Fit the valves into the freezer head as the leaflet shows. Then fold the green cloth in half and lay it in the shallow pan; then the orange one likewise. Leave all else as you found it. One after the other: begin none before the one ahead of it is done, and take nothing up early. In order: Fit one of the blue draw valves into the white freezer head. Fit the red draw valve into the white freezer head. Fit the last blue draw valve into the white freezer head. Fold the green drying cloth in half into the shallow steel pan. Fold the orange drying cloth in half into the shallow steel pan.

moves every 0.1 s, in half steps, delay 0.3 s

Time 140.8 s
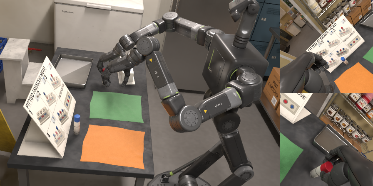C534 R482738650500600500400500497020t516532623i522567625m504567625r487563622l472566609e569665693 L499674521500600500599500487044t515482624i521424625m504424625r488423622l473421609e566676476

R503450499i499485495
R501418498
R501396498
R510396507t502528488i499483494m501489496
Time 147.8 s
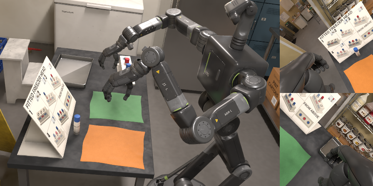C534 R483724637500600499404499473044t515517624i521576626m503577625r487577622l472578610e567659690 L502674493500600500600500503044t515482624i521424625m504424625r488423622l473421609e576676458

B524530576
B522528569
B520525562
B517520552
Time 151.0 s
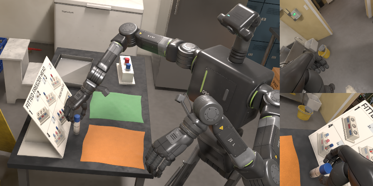C534 R459738536500600500425500434029t515525625i521569625m504569625r487569622l473573610e509662619 L539674415500600500589500546044t515482624i521424625m504424625r488423622l473421609e619676416

Rt504535484i499482493m500492496
Rt504531486i499481493
R504496500t503530487i499477492m501489496r500499500l500498500
Rt502522492i500480494m501490497
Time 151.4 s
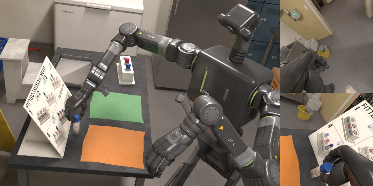C534 R459738536500600500425500434021t515530624i521567626m504566625r487562621l472565610e509662619 L538674415500600500589500546044t515482624i521424625m504424625r488423622l473421609e619676416

Rt502519494i500482495m501491498
Rt502520493m501492497
Ri499484495
hold
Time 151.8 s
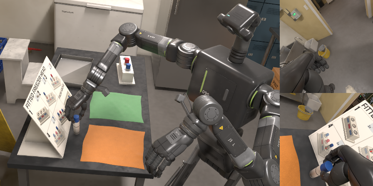C534 R459738536500600500425500434019t515532623i521568625m504566625r487562621l472563610e509662619 L538674415500600500589500546044t515482624i521424625m504424625r488423622l473421609e619676416

R503482499
R503456499
R502426496
R504408491
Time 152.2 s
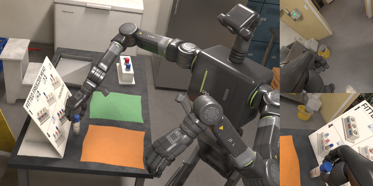C534 R459738536500600500425500434020t515531624i522566625m504565625r487561621l472562610e509662619 L538674415500600500589500546044t515482624i521424625m504424625r488423622l473421609e619676416

R504408486498500499500t503526490i498483494
R504418486t503529488i498481494m500492497
R502444490t504532486i498480493m500491497
R502470494
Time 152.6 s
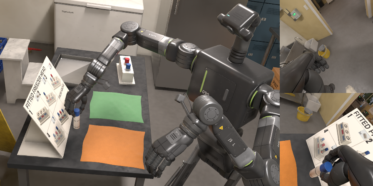C534 R459726535500600500425500434020t515531624i522566625m504565625r487561621l472562610e510660621 L538674415500600500589500546044t515482624i521424625m504424625r488423622l473421609e619676416

Rt504533486i499477492m501489496r500498500l500499500
hold
hold
Rt504531487
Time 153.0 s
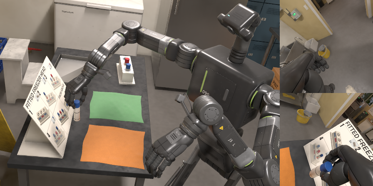C534 R459715533500600499425500434019t515532624i521567626m504565625r487561621l472562610e510658621 L538674415500600500589500546044t515482624i521424625m504424625r488423622l473421609e619676416

B498496494
Rt504530487i498478492 B493489483
B487480469
B482473456
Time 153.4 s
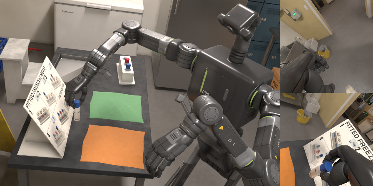C534 R459715533500600499425500434019t515532624i522567626m504565625r488559621l472562610e510658621 L538674415500600500589500546044t515482624i521424625m504424625r488423622l473421609e619676416

Rt504529488i498479493 B477466445
B473460436
B470456429
B467453423
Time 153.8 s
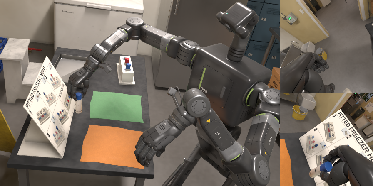C534 R458715552500600500420500440019t515532624i522567626m504565625r488559621l472561610e516658637 L529674428500600500592500539044t515482624i521424625m504424625r488423622l473421609e609676425

B465451421
B465450420
Rt502528488m500490496 B466451420
B467454424
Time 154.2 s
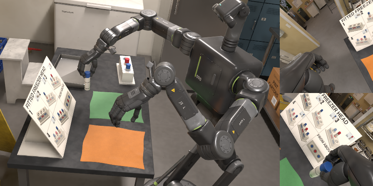C534 R462715598500600500411500454019t516532624i520567626m504565625r488559621l472561610e537658676 L510674464500600500597500523044t515482624i521424625m504424625r488423622l473421609e586676449

B470458430
B473462438
B478467447
B483474458
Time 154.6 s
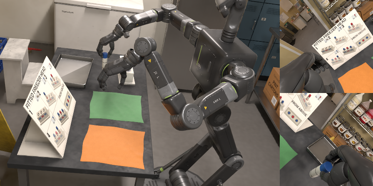C534 R482715663500600499402500478019t516532624i520567626m504565625r488559621l472561610e569658715 L494673521500600499600500497044t515482624i521424625m504424625r488423622l473421609e566676483

B488482471
B494490484
hold
Rt501528489
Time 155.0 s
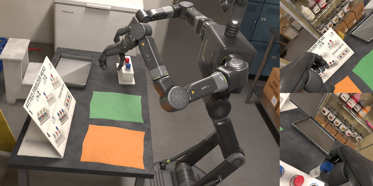C534 R503715699499600499400499494019t516532624i520567626m503565625r488559621l472561610e596658737 L493673557500600500598500482044t515482624i521424625m504424625r488423622l473421609e557676508

hold
R502498501
hold
hold
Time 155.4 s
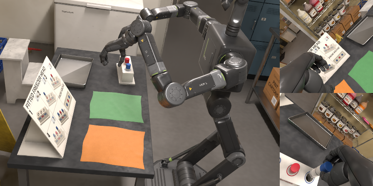C534 R506715705500600500400500497019t515532624i520567626m503565625r488559621l472561610e602658740 L492674562500600500598500479044t515482624i521424625m504424625r488423622l473421609e556676512

Rt502528489i500480493
Rt502527489
hold
hold
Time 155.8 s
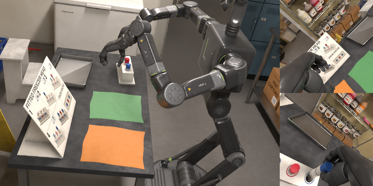C534 R506715705500600499400500497019t514531624i520566626m503565625r488559621l472561610e602658740 L492674563500600500598500479044t515482624i521424625m504424625r488423622l473421609e556676513

R518504499500500504500
R531512498499500508500
R529518499
R514518497
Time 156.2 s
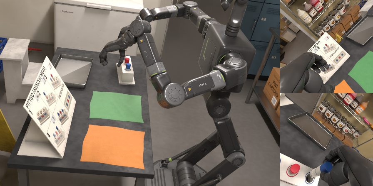C534 R506715705500600500400500496019t514531624i521566626m503565625r488559621l472561610e602658740 L492674563500600500598500479044t515482624i521424625m504424625r488423622l473421609e556676513

R505522498
R502526496
R501538498
R501548498
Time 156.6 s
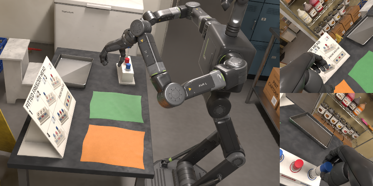C534 R510718705496600499400496497019t514531624i521566626m503565625r488559621l472561610e606659741 L493674563500600500598500479044t515482624i521424625m504424625r488423622l473421609e556676513

R503554499
R503552497501500503500
R503542497
R503528497
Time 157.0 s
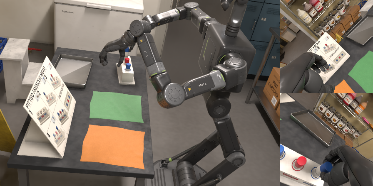C534 R510725705497600499400496496019t514531624i521566626m503565625r488559621l472561610e605660741 L492674563500600500598500479044t515482624i521424625m504424625r488423622l473421609e556676513

R503512499500500500500
R503504499
Rt504528489
hold
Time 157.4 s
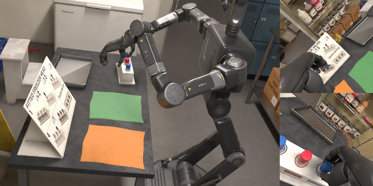C534 R510735705496600499400495496019t514531624i521566626m503565625r488559621l472561610e603662740 L492674563500600500598500479044t515482624i521424625m504424625r488423622l473421609e556676513

hold
R503502499t502515496i500489497m501495498
Rt499500500i500499500m500499500
R503500499t500499500i500501500m500501500r500501500l500501500
Rt500499500i499502500m500502500r500502500l500502500
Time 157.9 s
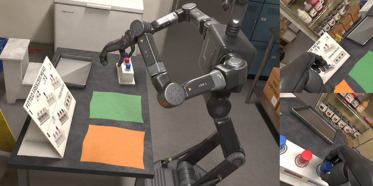C534 R510735705495600499400495496019t514531624i521566626m503565625r488559621l472561610e603662740 L492674563500600500598500479044t515482624i521424625m504424625r488423622l473421609e556676513

R503498499t500499500i500502500m500503500r500503500l500503500
Rt500498500i500503500m500503500r500504500l500504500
R503496497t500490499i500508499m500508500r500510500l500510500
Rt501489500i500509500m500509500r500511500l500511500
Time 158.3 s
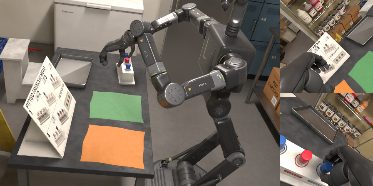C534 R510736705496600499400496496023t514529624i521568626m503566625r487560621l472562610e603662740 L492674563500600500598500479044t515482624i521424625m504424625r488423622l473421609e556676513

Ri500505500m500506500r500511500l501511500
Rr500507500l500507499
R501490498t500506500i500496500m501496500r500496500l500497499 L499500502t500497500i500503500m500503500r500503500l500503500
R501464498t500508500i500494500m501495500r500496500l500493500 L490502519502500505500t500492500i500509500m500505500r500509500l500509500
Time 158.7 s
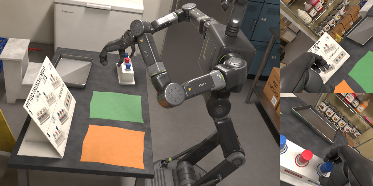C534 R510736705496600499400496496042t514519624i521577626m504575625r487571621l472574610e603662740 L492674563500600500598500479044t515482624i521424625m504424625r488423622l473421609e556676513

R498440488t500506500i500494500m500495500r500495500l500495500 L484512537502500510500t500496500i500504500m500505500r500505500l500505500
R487444460499496502500t500505500i500494500m500495500r500496500l500496500 L493540538502500510500t500497500i500505500m500505500r500505500l500505500
R475464426499492502500i500495500m500495500 L507568529501500509500t500498500i500504500m500505500r500504500l500503500
R466484401501490503500t501508498i500495499m500498499l500498500e429496479 L519588517i500504500m500504500
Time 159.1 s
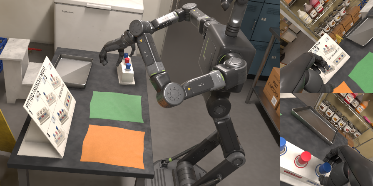C534 R510732705496600499400496497034t515523624i521573626m504572625r487571621l472572609e603661740 L491674565498600501598502479035t515478624i521429625m504427625r488428622l473427609e555676514

R465496394501490503500t500501500i500498500m500498500e423498472 L526590506501500503500t500497500l500502500
R468504391500490504500 L529590504503500503500t499500500
R472510391498492504500 L531588504t500494499i500503499m500502499
R480514389498490504500 L531590509t500499500i500500501m500501500
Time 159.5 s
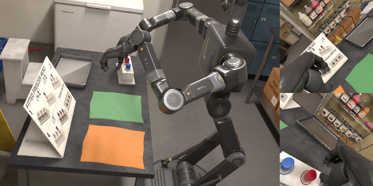C534 R505726690495600499401494491022t515529624i521566625m504567625r487567621l472569609e596661738 L492688571493600501598507479027t515475624i521434625m504433625r488433622l472430609e558685514

R488518391500490504500 L529590508499500502500t500497500i500502500m500501500
R500524393500490504500 L528590505501500503500t501492498i500504499m500502499
R509528391500490504500 L530590506t500500501i500499500m500499500
R517532392499490502500 L531588504501500503500
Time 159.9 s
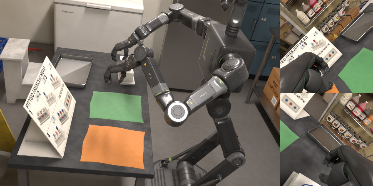C534 R499728671493600498401493486024t515527624i521566626m504566625r487567621l472569609e581663731 L496704572491600502597509479022t515472624i521435625m504434625r488433622l472431609e565697511

R523534395498490504500e450532448 L530588506
R527538396498492504500e452532445 L528588505501500503500
R529538401500492504500 L527586507t500501500
R523532414501492503500 L524572506501500503500
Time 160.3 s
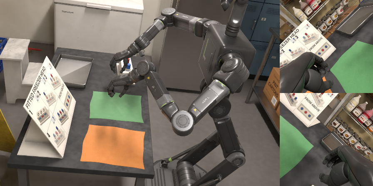C534 R500734647491600497403490478024t515527624i521566626m504566625r487567621l472569609e569668722 L502725574490599502597511479023t515472624i521434626m504434625r488433622l472431609e574706509

R518524436499494502500 L518554503
R511514463 L511528500
hold
hold
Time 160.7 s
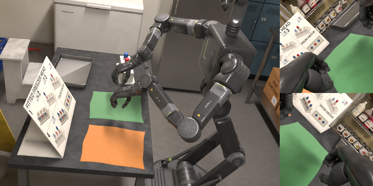C534 R505742629489599497405488473024t515527624i521566626m504566625r487567621l472569609e560675710 L507741575488599503597512479024t515473625i521434626m504433625r488433622l472431609e583714508

hold
L502498501
hold
R501498503
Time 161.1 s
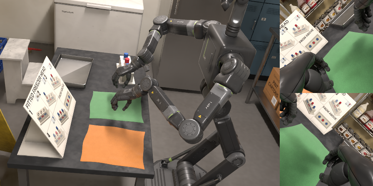C534 R505743626488599496405488472024t515527624i521566626m504566625r487567621l472569609e558677707 L508743575488599503597512479024t515473625i521434626m504433625r488433622l472431609e585715508

hold
hold
hold
R502522501502500501500 L502522501e503502499
R504546500 L501546503
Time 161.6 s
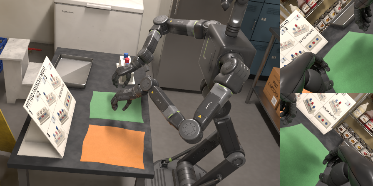C534 R505743626488599496405488472024t515527624i521566626m504566625r487567621l472569609e558677708 L508743575488599503597512479024t515473625i521434626m504433625r488433622l472431609e585715508

R504558500 L502556501
R503548499500498500500 L502546501
R502536501 L502536501
R503526499 L502526501499502502500
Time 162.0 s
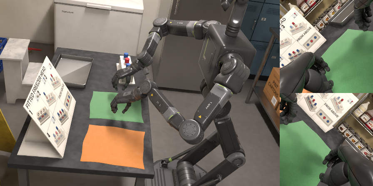C534 R506749626488599497405488472024t515527624i521566626m504566625r487567621l472569609e558679707 L508749576488599503597512479024t515473625i521434626m504433625r488433622l472431609e586716508

R503512499 L503514499
R503504499
L503504499
hold
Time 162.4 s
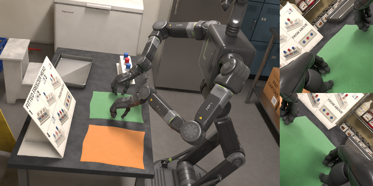C534 R505756626488599497405488471024t514527624i521566626m504566625r487567621l472569609e559684705 L508756576488599503597513479025t515473625i521434626m504433625r488433622l472431609e588718509

Rt501499500
hold
Lt500501500
R496502500t502499501 L496502500
R485502500 L486502498
R477502499 L477502499
R472502499 L471502496
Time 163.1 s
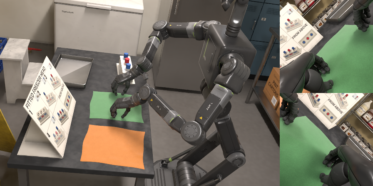C534 R506756626488599497405488471024t514528624i521566626m504566625r487567621l472569609e559684705 L508756576488599503597513479024t515472624i521434626m504433625r488433622l472431609e589718509

R470502500t500505499 L468502498t500495499
R467500501t500508499 L467500495t500494499
R468500499t499509498 L469500496
R470498498t499508498 L471500496t499494499
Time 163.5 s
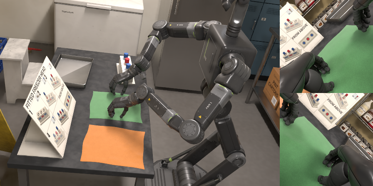C534 R502756626489599497405489471030t516521626i521566626m504566625r487567621l472569609e558683704 L504756576488599503597512479029t515477625i521434626m504433625r488433622l472431609e586718510

R479498498500500500500 L480498500499500497500t499498500
R489498500502500496500t499501500 L489498500498500495500
R500498500t499502501i500494500m500495500r500496500l500495500 L498498499t500495500i500506500m500505500r500505500l500505500
R504498502 L504500500
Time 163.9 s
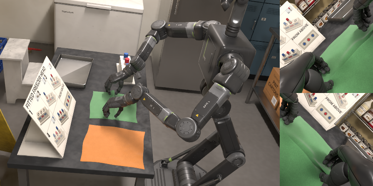C534 R496756626489599497405489471022t516530624i521566626m504566625r487567621l472569609e556683702 L498756575488599502597512479024t515473624i521434626m504433625r488433622l472431609e583717512

R508498501t500503501i500493500m500495500r500496500l500495500 L509500499t500496500i500506500m500505500r500505500l500505500
R508498501t500504500i500493500m500495500r500496500l500495500 L507502499501500503500t500496500i500506500m500505500r500505500l500506500
R508500501499500502500t500505500i500493500m500495500r500496500l500495500 L507502499t500496500i500506500m500505500r500505500
R506502502t500505500i500493500m500495500r500496500l500495500 L507502499t500496500i500507499m500505500r500505500l500506500
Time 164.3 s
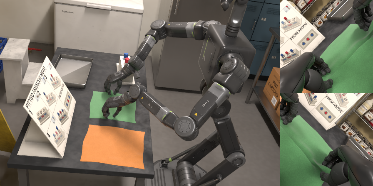C534 R495756626491600498405490471015t515532624i521561626m504562625r487564621l472565609e555682701 L497756575491600502597509478016t515469624i521439626m504438625r488438622l472435609e581716513

R506504502499500502500t500505500i500493499m500494500r500496500l500495500 L507504499t500496500i500507499m500505500r500505500l500506500
R506506502499500502500t500506500i500492498m500494500r500496500l500495500 L507504499501500503500t501496500i500506499m500505500r500505500l500506500
R507506503t500507499m500494499r500496500l501495500 L508504497t501496500i500506499m500505500r500506500l501506500
R509506504499502502500t500503499m500493499r500495500l501495500 L508504497t501495500i500507498m500505500r500506500l501506500
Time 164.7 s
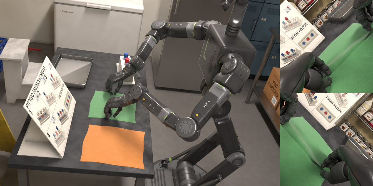C534 R496756626490599497405489471005t515536625i521555627m504557626r487559621l472559609e556682702 L499756575490599502597511478005t514464624i521446626m504443625r488443622l472442609e583717512

R509506504i499497499m500495499r500495500l500495500 L507504499499498502500t500495500i500502499m500505500r500506500
R512506503501500503500t500509497i499494498m500497498r500492500l500496500 L509506499t500494500i499502499m500506499
R512506503t500512497i499493498m500497498l500497500 L511506500t500495498i499504498m500503498
Lt500491497i499508498m500505497
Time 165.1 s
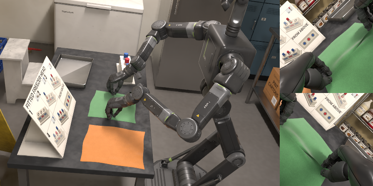C534 R497756626488599496405487472001t515537625i522552626m504553627r487554621l473553609e557683702 L499756575488599503597512479000t515462625i522447626m504447626r487450622l473450610e584717512

L507506499m501506497
hold
hold
hold
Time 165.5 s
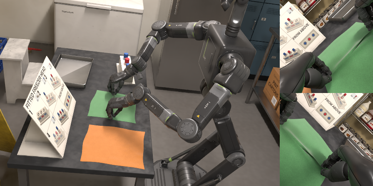C534 R498756626487599497405486471000t515539625i522553626m503554627r487547621l472549609e557684703 L500756575487599502597513479000t515459624i521447626m504448626r487453622l473451609e585718511

R506488502 L504486500
R506470502 L504468500
R504456502 L503454499
R502456501 L502454501i499506498
R502472501 L503470499
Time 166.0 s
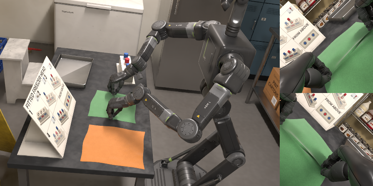C534 R498756626487599497405487471000t515538625i522553626m503554627r487547621l472549609e557683703 L500756575487599502597513479000t514456624i521449626m504450626r487453622l473451609e585717511

L500486500
R503496499 Lt501498499i500502499m500500499r500496500l500497500
Ll500496500
Lt501497499i500502499
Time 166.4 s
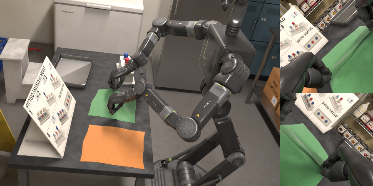C534 R498749627487599497405487471000t515538626i522552626m503554626r487547621l472549609e557679705 L501748575487599502597513479000t514457624i521449626m504451626r487453622l473451609e583716510

Lt501497499
hold
Lt501497499
hold
